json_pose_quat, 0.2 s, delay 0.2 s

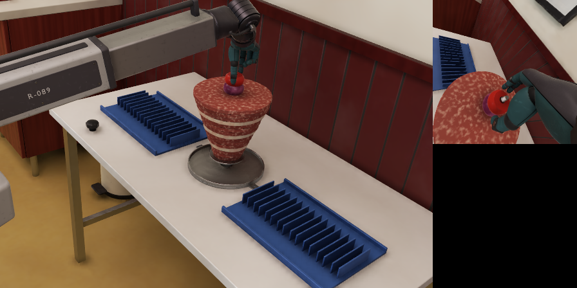R 778 -273 316, -1 0 -100, 94 33 -1, 63, tips 15 8 122, 24 86 123, 6 87 123, -9 31 79, -18 32 70. Base. Camera -418 -869 886, 76 40 -52, 51 -86 7
{"arm": {"position": [0.778, -0.273, 0.316], "rotation": [0.006, -0.578, -0.816, 0.003], "gripper": 0.063, "thumb": [0.015, 0.008, 0.122], "index": [0.024, 0.086, 0.123], "middle": [0.006, 0.087, 0.123], "ring": [-0.009, 0.031, 0.079], "little": [-0.018, 0.032, 0.070]}, "base": [0.000, 0.000, 0.000]}

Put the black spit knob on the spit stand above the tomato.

{"arm": {"position": [0.773, -0.248, 0.350], "rotation": [0.005, -0.589, -0.808, -0.001], "gripper": 0.055, "thumb": [0.015, 0.015, 0.122], "index": [0.024, 0.080, 0.123], "middle": [0.006, 0.082, 0.123], "ring": [-0.009, 0.031, 0.077], "little": [-0.018, 0.033, 0.070]}}
